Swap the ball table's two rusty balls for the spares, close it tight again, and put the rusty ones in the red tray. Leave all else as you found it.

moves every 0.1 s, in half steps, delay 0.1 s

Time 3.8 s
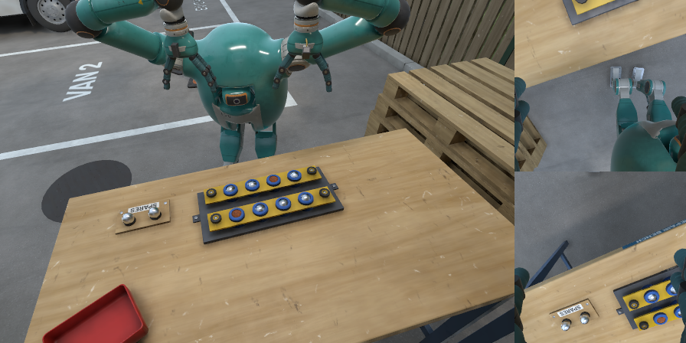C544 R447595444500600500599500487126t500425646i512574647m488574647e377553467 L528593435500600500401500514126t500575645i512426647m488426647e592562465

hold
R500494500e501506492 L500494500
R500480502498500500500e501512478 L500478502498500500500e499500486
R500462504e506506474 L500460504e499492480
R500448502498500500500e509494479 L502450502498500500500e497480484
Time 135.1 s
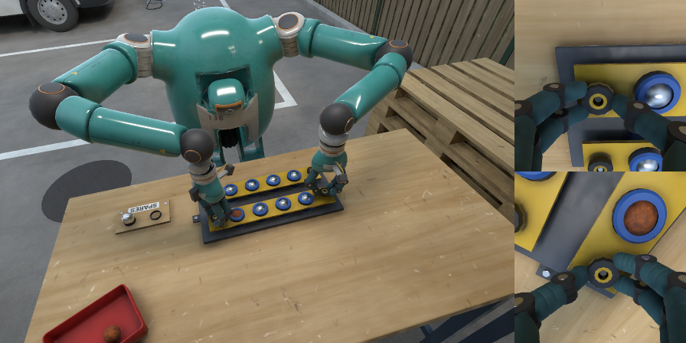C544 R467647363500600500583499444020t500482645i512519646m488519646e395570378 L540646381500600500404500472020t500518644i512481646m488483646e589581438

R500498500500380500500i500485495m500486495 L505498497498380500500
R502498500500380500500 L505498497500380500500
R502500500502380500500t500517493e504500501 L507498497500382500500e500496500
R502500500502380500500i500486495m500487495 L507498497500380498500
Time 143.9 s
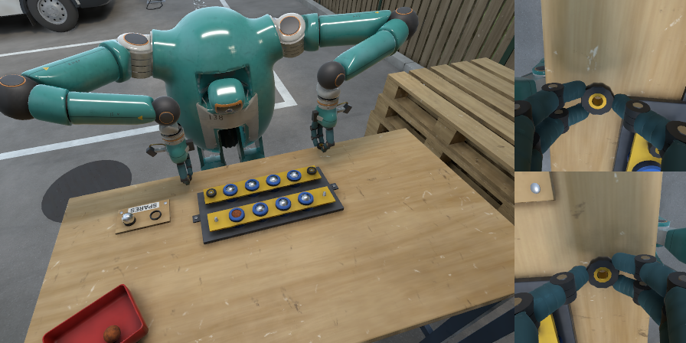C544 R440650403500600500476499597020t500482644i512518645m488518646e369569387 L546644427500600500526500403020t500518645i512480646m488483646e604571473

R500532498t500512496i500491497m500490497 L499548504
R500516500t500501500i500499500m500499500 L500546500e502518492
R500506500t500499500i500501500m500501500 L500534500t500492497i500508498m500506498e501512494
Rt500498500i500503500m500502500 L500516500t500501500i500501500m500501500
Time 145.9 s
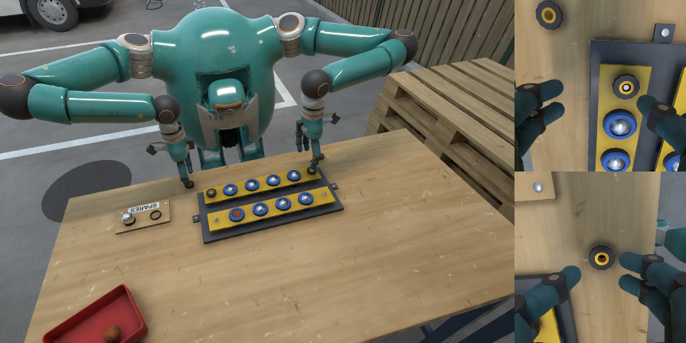C544 R440648402500600500476500597034t500474645i512525647m488525647e370569387 L531640407500600501523501403067t500543645i512459647m488459647e596578449

L425502398500500500500
L425500398
L427500401
L432500406500500502500
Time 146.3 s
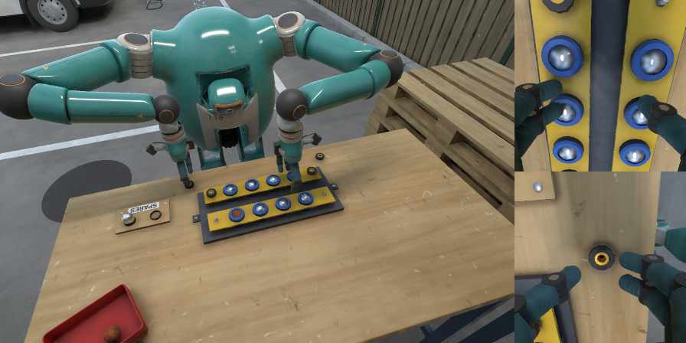C544 R440648402500600500476500597034t500474645i512525647m488525647e370569387 L514640385500600502523502403068t500543645i512458646m488458647e580583427

L448502428
L465502452
L485500476
L496498491
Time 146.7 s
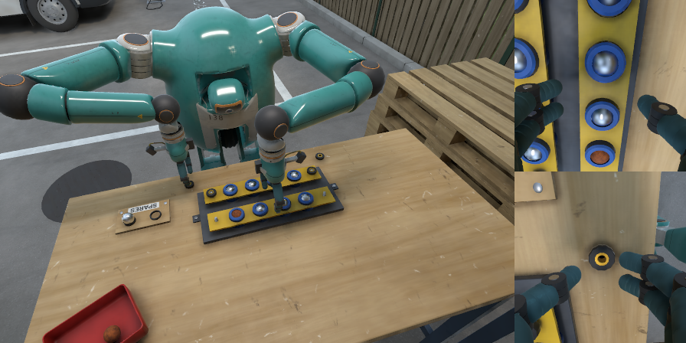C544 R440648402500600500476500597034t500474645i512525647m488525647e370569387 L504640372500600503523503403068t500543645i512458646m488458647e565584416

hold
hold
L500512500
L498524500500498500500
L498536500
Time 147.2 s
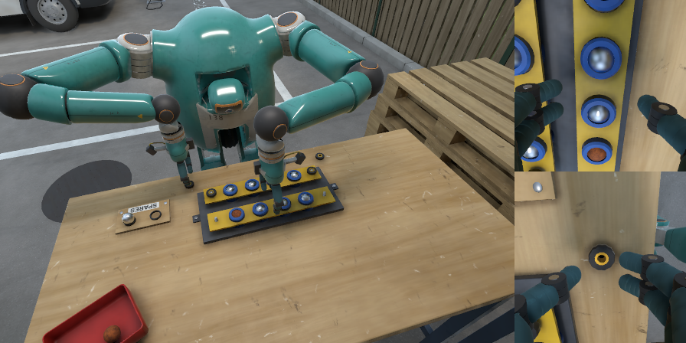C544 R440648403500600500476500597034t500474645i512525647m488525647e369569387 L504640371499600502523502403068t500543645i512458646m488458647e564584416

L498538500
L500536500
L500528500t500496500i500504500m500504500
L500514500t500493500i500506500m500506500
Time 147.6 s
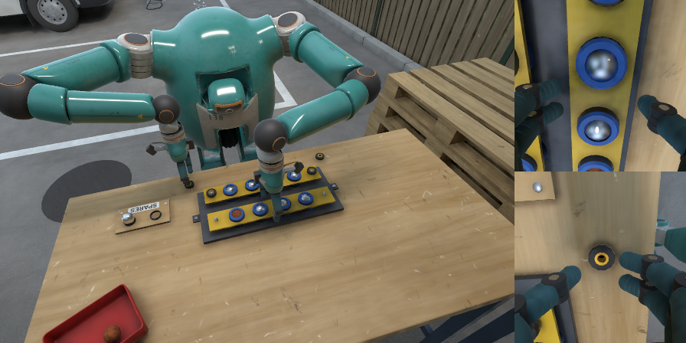C544 R440648403500600500476500597034t500474645i512525647m488525647e369569387 L503648371500600502524502403068t500543645i512458646m488458647e563588416

Lt500490499i500508499m500508499
L500500500t500498500i500503500m500503500
Lt500496500i500505500m500505500
Lt500488498i500509499m500509499
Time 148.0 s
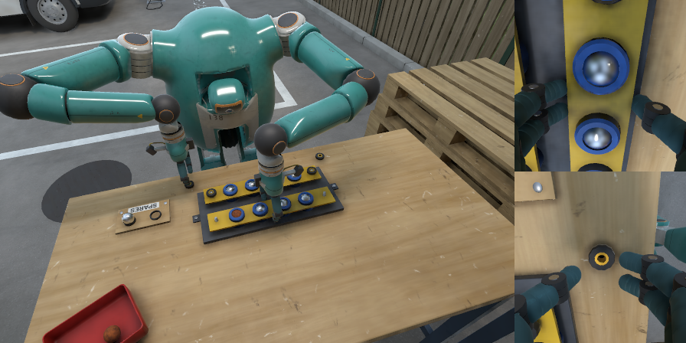C544 R440648403500600500476500597034t500474645i512525647m488525647e369569387 L503650371500600502524502403056t500537645i512464646m488464646e563589416

Lt500473492i500520496m500520496
Lt500461484i500530491m500530491
Lt500463486i500529492m500529492
L500496500
L500494500t500467488i500528493m500528493
L500494500t500468489i500527493m500527493
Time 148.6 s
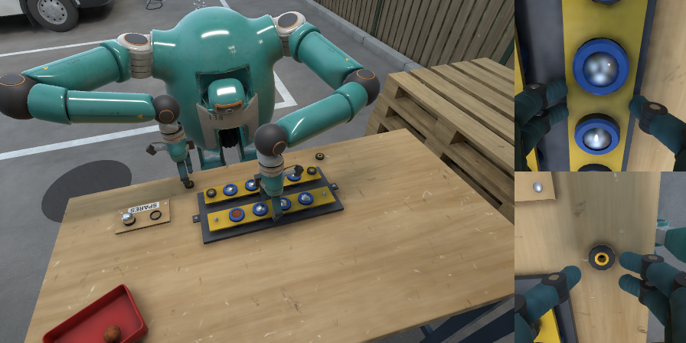C544 R440648402500600500476500597034t500474645i512525647m488525647e369569387 L503650371500600502524502403051t500533645i512465646m488465646e563589416

Lt500469489i500526493m500526493
Lt500469490i500525494
Lt500470490m500525494
L500498500
L498490500
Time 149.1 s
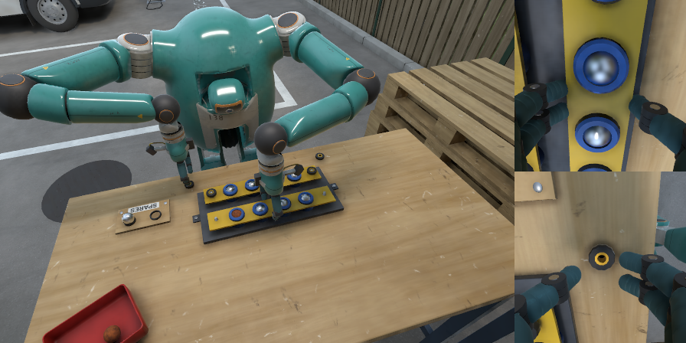C544 R440648402500600500476500597034t500474645i512525647m488525647e369569387 L503649371500600502524502403052t500534645i512465646m488465646e563589416

L498480500
L500474500
L500474500
L500484500
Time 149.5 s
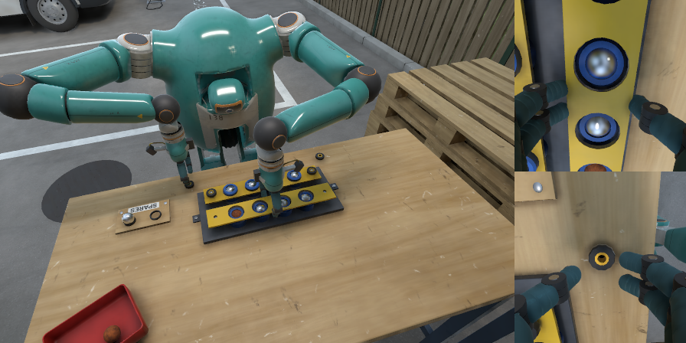C544 R440648402500600500476500597034t500474645i512525647m488525647e369569387 L503645371500600502524502403052t500534645i512465646m488465646e563587416

hold
hold
R500482500 L502484500
R502466498t500496500i500504500m500505500 L510468502
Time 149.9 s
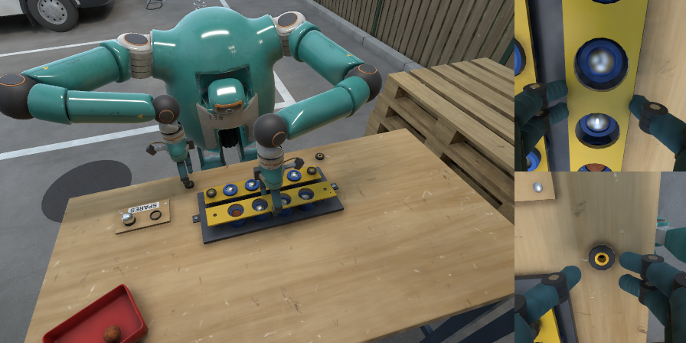C544 R440647403500600501476499597034t500474645i512525647m488525647e369569387 L503644371500600502524502403052t500534645i512465646m488465646e563586416

R515462489t500492500i500508500m500508500 L529468508
R527468477 L552480515
R548482457m500505500 L579492521
R568496441e559500472 L599496525
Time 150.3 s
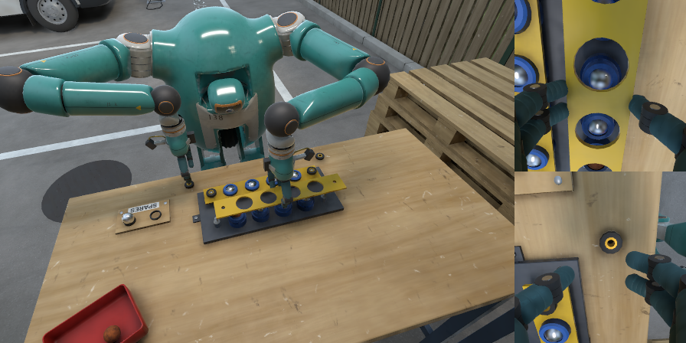C544 R444640399500600500476500597047t500467645i512532647m488531647e371565387 L511638373500600502524502403052t500534645i512465646m488465646e569583419

R578502431e572504470 L603500526
R583500427 L595498524
R583500425 L574498520
R581502425 L549500512
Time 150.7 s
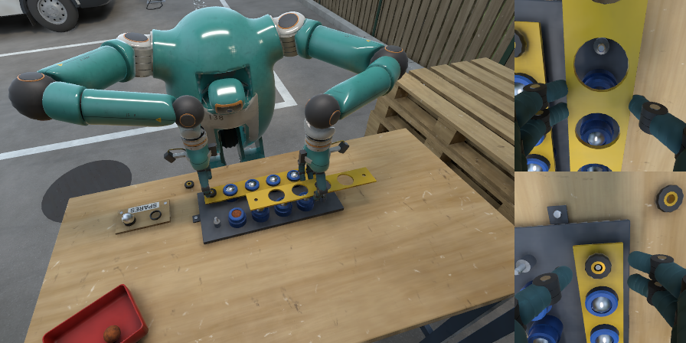C544 R461640384500600501476499597050t500466645i512533647m488533647e386566380 L533638378499600501524502403052t500534645i512465646m488465646e583582431

R576502428 L523500505
R571500435 L508500502500500498500
R555500450
R536500467e539500498
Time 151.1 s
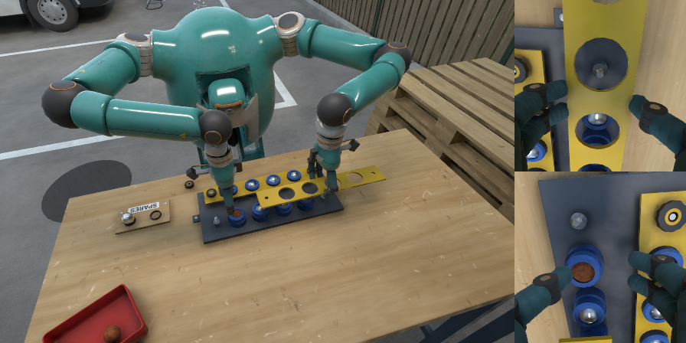C544 R477640369500600501476499597050t500466645i512533647m488533647e402569377 L537639379500600502524502403052t500534645i512465646m488465646e587581435

R518500483
R505500495
hold
hold
R500518500 L500498500
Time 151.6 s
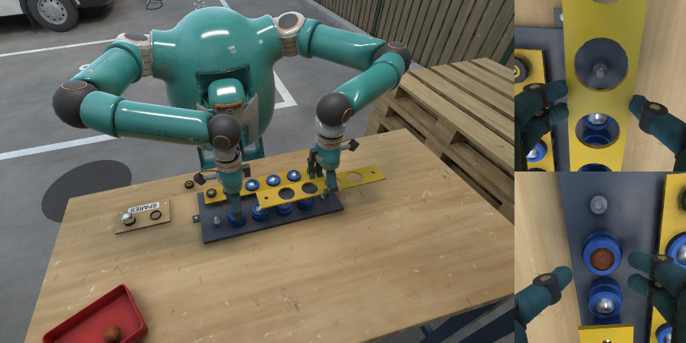C544 R481640366500600500476500597050t500466645i512533647m488533647e408569377 L537638379500600502524502403052t500534645i512465646m488465646e587581435

R502534500
R502540500
R500536500t500504500i500495500m500496500
R500524500m500495500
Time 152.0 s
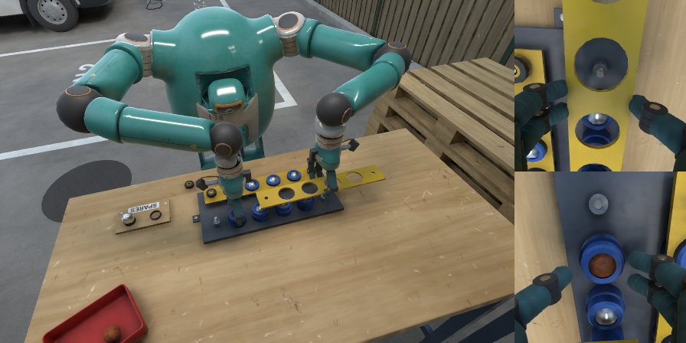C544 R481646366500600500476500597050t500466645i512533647m488533647e408573376 L537638379500600502524502403052t500534645i512465646m488465646e587581435

R500510500t500505500i500495500m500495500
R500502500t500504500i500494500m500495500
Rt500504500m500495500
Ri500497499m500497499
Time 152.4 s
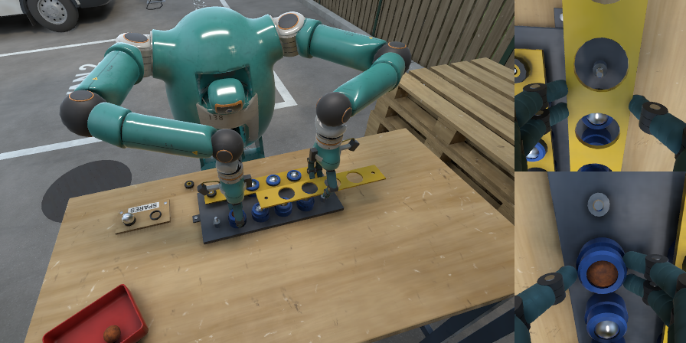C544 R481649366500600500476500597040t500471645i512528647m488528647e409575376 L537638379500600502524502403052t500534645i512465646m488465646e587581435

Rt500514496i500489497m500490497
R500498500t500524491i500481494m500482494
R500486500t500526489i500479493m500480493
R500470500t500523491m500481494 Lt500471491
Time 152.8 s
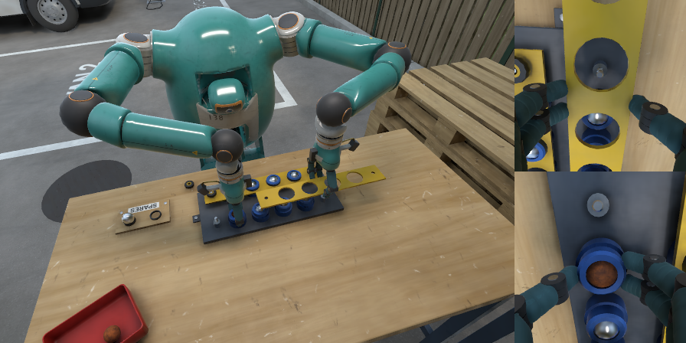C544 R481649366500600500476500597035t500474645i512526647m488525646e409575376 L537638379500600502524502403052t500534645i512465646m488465646e587581435

R500452500t500517494i500483495m500485496
R499444504t500516495i500484495m500486496
R498450520e491466502
R493466542t500516495e489470504
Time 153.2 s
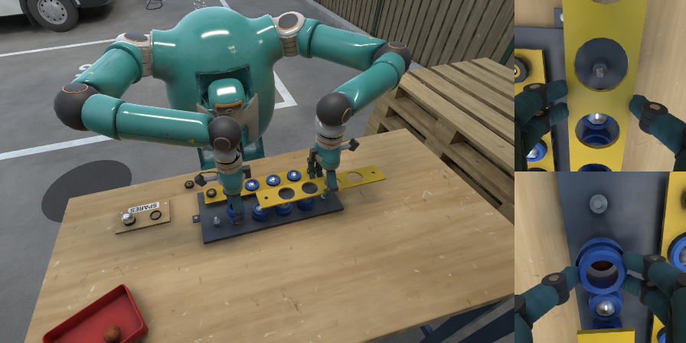C544 R481640366500600500476500597034t500474644i512526647m488525646e408570377 L537638379500600502524502403052t500534645i512465646m488465646e587581435

R491482572e485480503
R488494598t500516495i500485496m500487497e485486501
R484502613e494492501
R482502617e502492500
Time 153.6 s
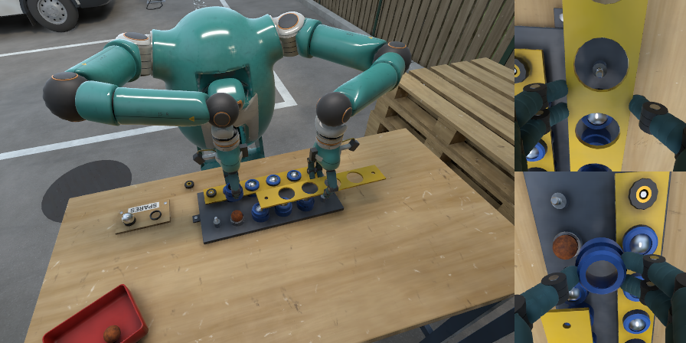C544 R479635381500600500476500597034t500474645i512526646m488525646e405565377 L537639379500600502524502403052t500534645i512465646m488465646e587581435

R485502611t500518494i500484495m500486496e510492500
R484510603t500519493i500483495m500485495
R490522576500500500500t500518494i500484495m500486496
R494538548t500514496i500487497m500489497
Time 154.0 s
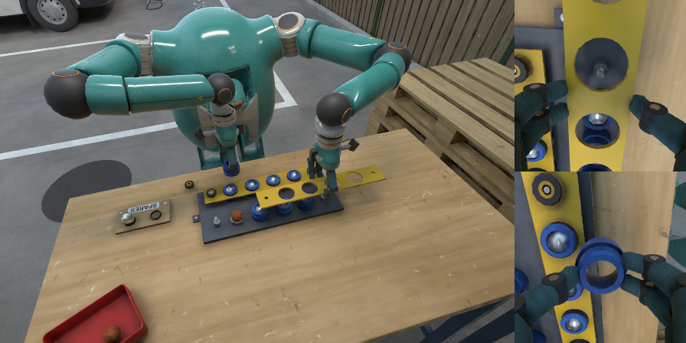C544 R476636405500600500476500597034t500474645i512526646m488525646e407564377 L537638379500600502524502403052t500534645i512465646m488465646e587581435

R497550524
R498552508
R500550500
R500542500t500511497i500490498m500492498
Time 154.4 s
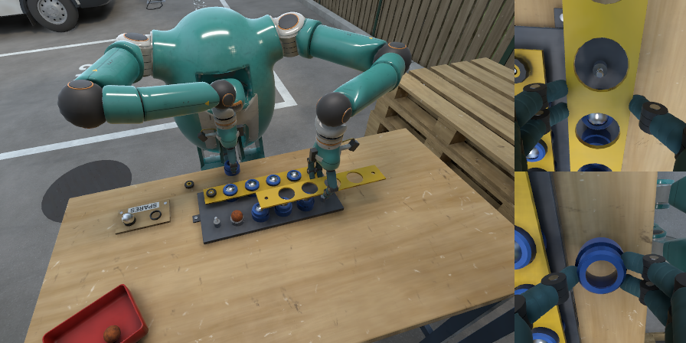C544 R475646411500600500476500597034t500474645i512526647m488525646e411570376 L537638379500600502524502403052t500534645i512465646m488465646e587581435

R500526500t500504499i500497499m500497499
R500510500t500499500i500501500m500501500
Rt500498500i500502500m500502500
Rt500497500i500503500m500503500
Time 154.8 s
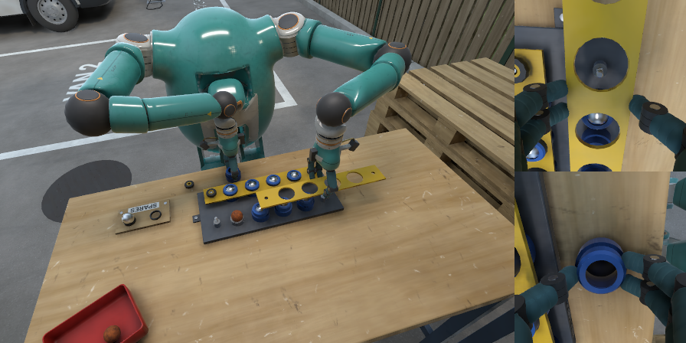C544 R475652411500600500476500597037t500473645i512527647m488526646e411574376 L537638379500600502524502403052t500534645i512465646m488465646e587581435

Rt500496500i500504500m500504500
Rt500495500i500505500m500506500
hold
R500490500
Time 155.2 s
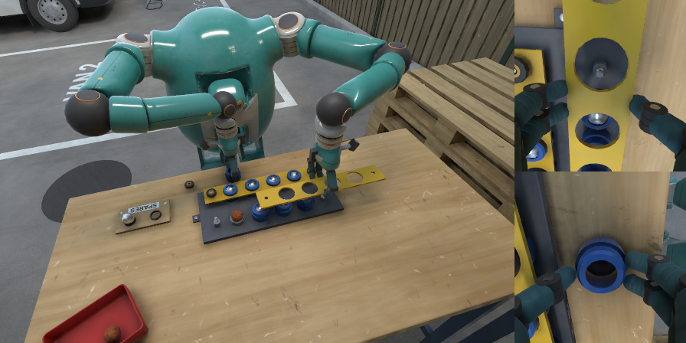C544 R475652411500600500476500597045t500468645i512531647m488530647e411574376 L537638379500600502524502403052t500534645i512465646m488465646e587581435

R500470500
R501454494t500502500i500497500m500498500
R502446482t500514497i500489498m500489498
R505456458t500502500i500497500m500498500
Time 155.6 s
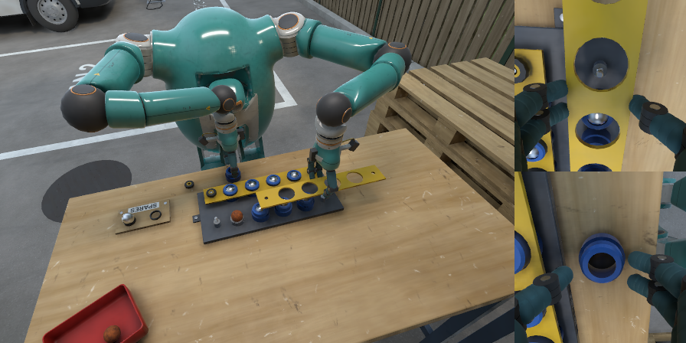C544 R475647411500600500476500597049t500467645i512533647m488532647e411571376 L537638379500600502524502403052t500534645i512465646m488465646e587581435

R511476427t500515496i500488497m500488497e477480503
R515492401t500496502i500503501m500502501e479492502
R516498385e484502501
R515502381e494510499
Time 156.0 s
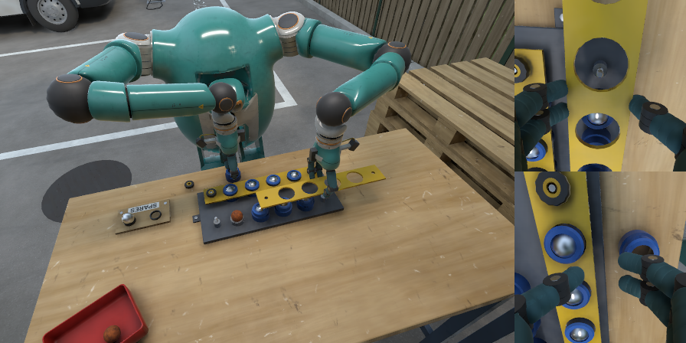C544 R477640396500600500476500597028t500478643i512523645m488524645e406566377 L537638379500600502524502403052t500534645i512465646m488465646e587581435

R516500383e504510499
R515502399500500500500i500501500e513510499
R512502425m500501500e513506499
R506500452
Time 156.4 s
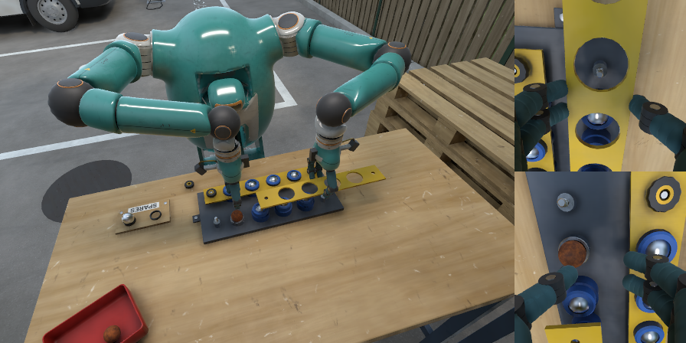C544 R480641372500600501476499597041t500471646i512529647m488528647e407568377 L537638379500600502524502403052t500534645i512465646m488465646e587581435

hold
R501498496
hold
hold
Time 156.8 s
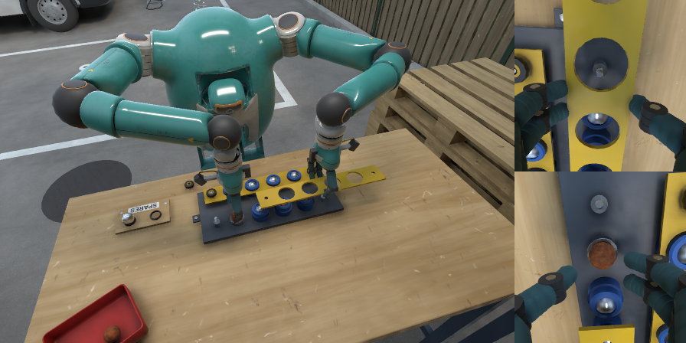C544 R481641365500600500476500597041t500471646i512529647m488529647e408569377 L537638379500600502524502403052t500534645i512465646m488465646e587581435

R500520500
R500538500
R500546500
R498542500t500505500i500495500m500496500
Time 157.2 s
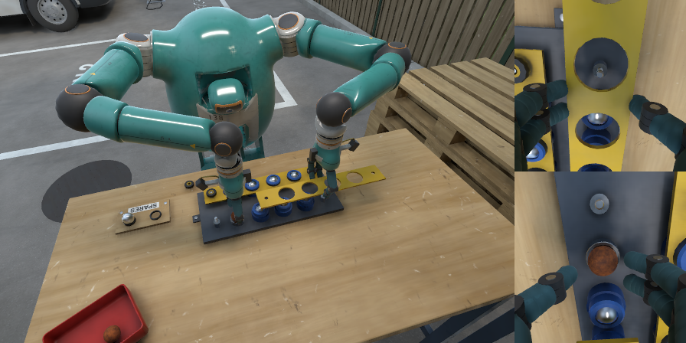C544 R481646365500600500476500597041t500471646i512529647m488529647e408571376 L537638379500600502524502403052t500534645i512465646m488465646e587581435

R500526500t500506500i500489500m500489500
R500510500
R500502500t500506500i500494500m500495500
R500502500t500502499i500498499
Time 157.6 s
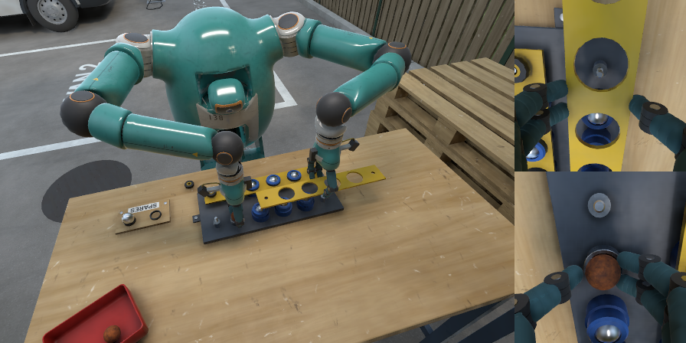C544 R481650366500600500476500597029t500476646i512523647m488521647e409575376 L537638379500600502524502403052t500534645i512465646m488465646e587581435

Rt500509497i500492497m500494498
Rt500517493i500485495m500486495
R500496498t500526488i500477491m500479491
R500478498t500527486i500474490m500476490
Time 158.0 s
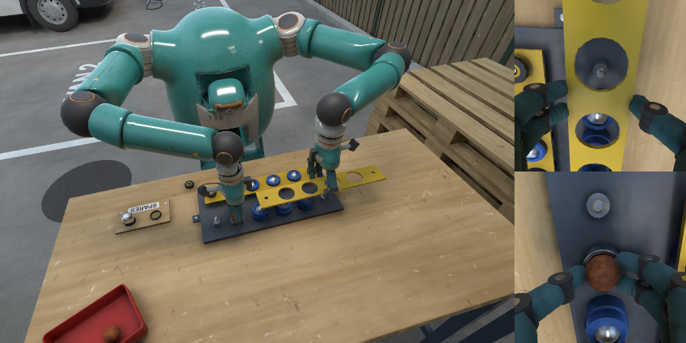C544 R481651366500600500476500597023t500480644i512522647m488520646e409575376 L537638379500600502524502403052t500534645i512465646m488465646e587581435

R499456496t500527486i500474489m500476490
R490440490498504498500t500527487
R474440478499510496500t500522491i500479492m500481493e467462503
R450460455498520491500t500520491m500482493
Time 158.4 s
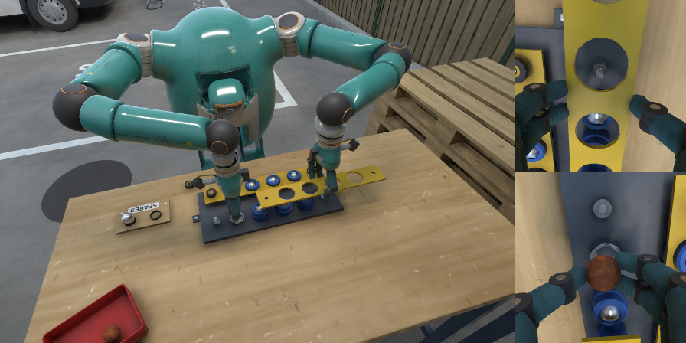C544 R480641364501600500478501598022t500481644i512521646m488519646e407571376 L537638379500600502524502403052t500534645i512465646m488465646e587581435

R428486432496530489500t500523489i500478491m500480492
R415500419497536487500t500525488i500476491m500478492
R408502413495538485500
R406502411495538485500e424502521
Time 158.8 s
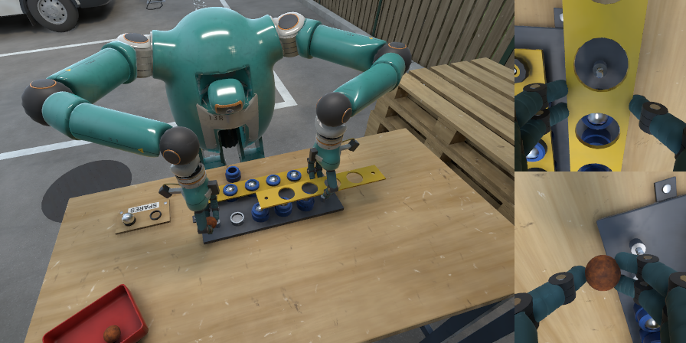C544 R464638349509599496501504600022t500481644i512521646m488519646e392569378 L537638379500600502524502403052t500534645i512465646m488465646e587581435

R406502411495540487500
R408502411495540487500t500523489i500478491m500480492
R408504413495538485500
R408504413495538485500t500522490i500479492m500481492
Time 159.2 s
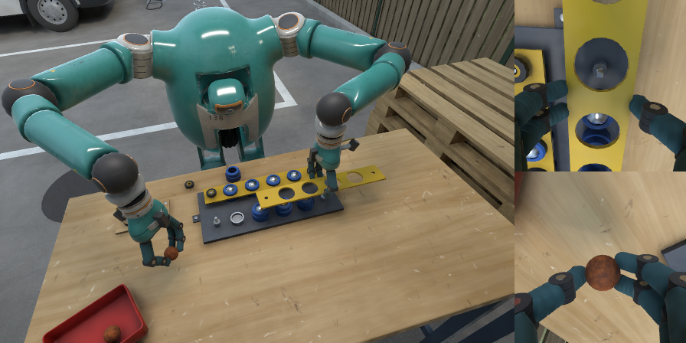C544 R444639329518598488531506595022t500481644i512521647m488519646e377570383 L537638379500600502524502403052t500534645i512465646m488465646e587581435

R408502411493538486500e475510513
R410502412493538486500e484510507
R408502411495538487500e493514503
R409508416497538487500e505522497
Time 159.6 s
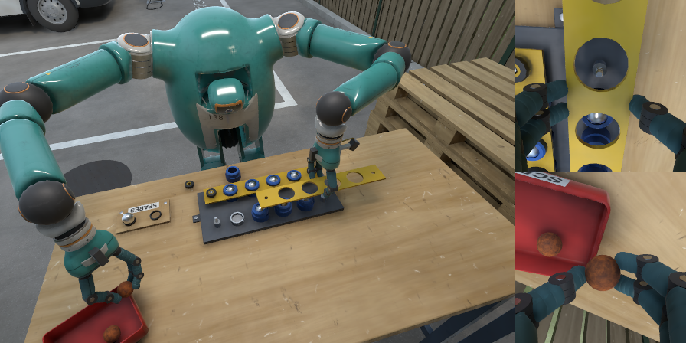C544 R424639309524595478558504582022t500480644i512521647m488519646e371573386 L537638379500600502524502403052t500534645i512465646m488465646e587581435

R419498420495536487500e514520493
R435500437494528489500e518518492
R456504458495518493500
R478500479496510497500
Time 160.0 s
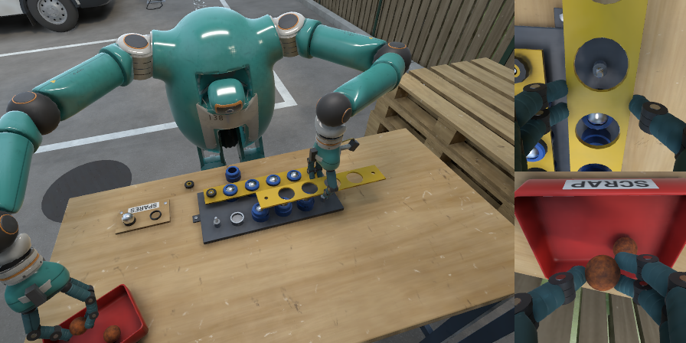C544 R408640294526592470575500566022t500480644i512521647m488519646e374578384 L537638379500600502524502403052t500534645i512465646m488465646e587581435

R493500494
hold
hold
R497512505505502505500
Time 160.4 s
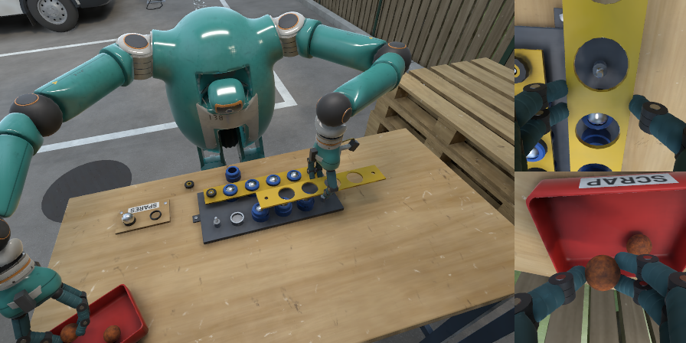C544 R406640292526591468577500564022t500480644i512521647m488519646e375579384 L537638379500600502524502403052t500534645i512465646m488465646e587581435

R492528509511506508500t500521491m500482493
R494542511512506509500
R492546509511504508500
R495544505
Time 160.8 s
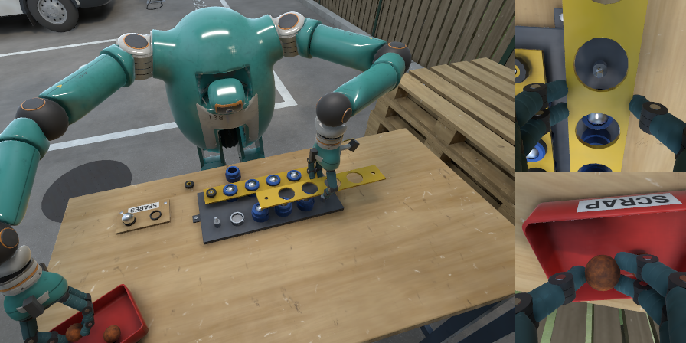C544 R404647294520594474579500561022t500480644i512521647m488519646e378580383 L537638379500600502524502403052t500534645i512465646m488465646e587581435

R497536504t500516494i500484495m500486495
R500522502t500506498i500495498m500495498
R500508500500500500500t500499500i500501500m500501500
R500502500t500498500i500502500m500502500
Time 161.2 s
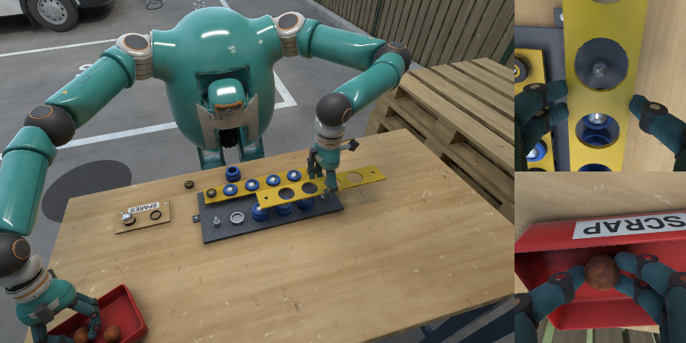C544 R404654295519595475579500561024t500479645i512521647m488519646e380585382 L537638379500600502524502403052t500534645i512465646m488465646e587581435

Rt500497500i500503500m500503500
Rt500497500i500504500m500504500
Rt500493500i500507500m500508500
Ri500505500
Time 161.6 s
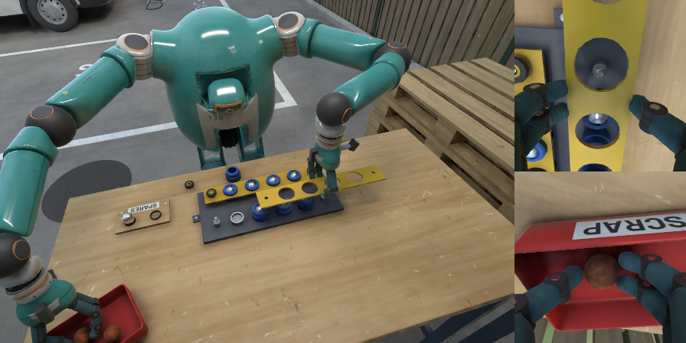C544 R404654295519595475579500561031t500476645i512525647m488523647e381585382 L537638379500600502524502403052t500534645i512465646m488465646e587581435

R500488500
R500466500
R499446504
R499434512500498502500
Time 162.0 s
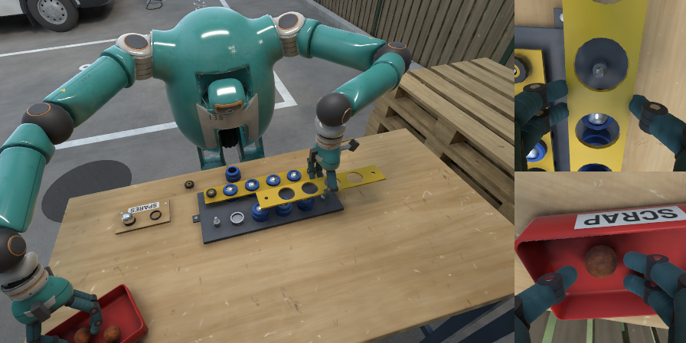C544 R404649295519595475579500561042t500470645i512529647m488529647e380583382 L537638379500600502524502403052t500534645i512465646m488465646e587581435

R499444535501486504500e457454518
R499468565504468509500
R498492596506454511500
R499502614507446514500
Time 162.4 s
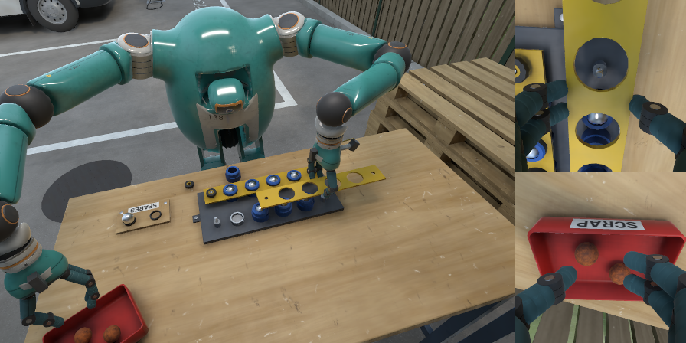C544 R404640305518596480568503573042t500470645i512529647m488529647e371574386 L537638379500600502524502403052t500534645i512465646m488465646e587581435

R498504624507444516500
R500506629507442516500e440470551
R502508629507442514500e449470549
R502508627507442516500e458476544
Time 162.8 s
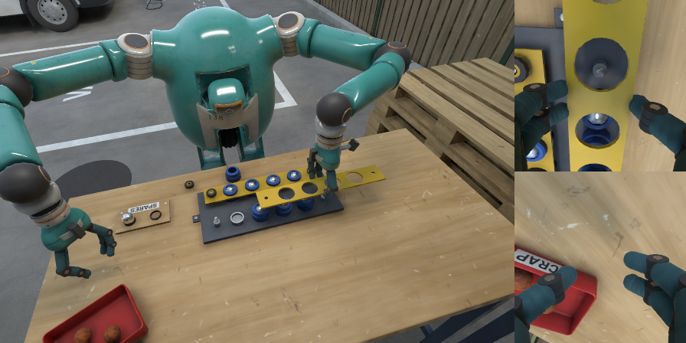C544 R404641332513599490532506595042t500470645i512529647m488529647e355569397 L537638379500600502524502403052t500534645i512465646m488465646e587581435

R500508627507442516500e462480543
R501504623507442514500e469480539
R500506606507450514500
R500504576506464509500
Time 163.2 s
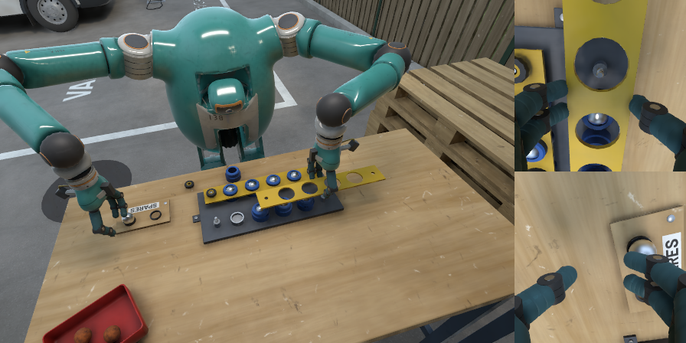C544 R404642359504600498490503599042t500470645i512529647m488529647e347564407 L537639379500600502524502403052t500534645i512465646m488465646e587581435

R501502545505480505500
R500502520502492502500
hold
hold
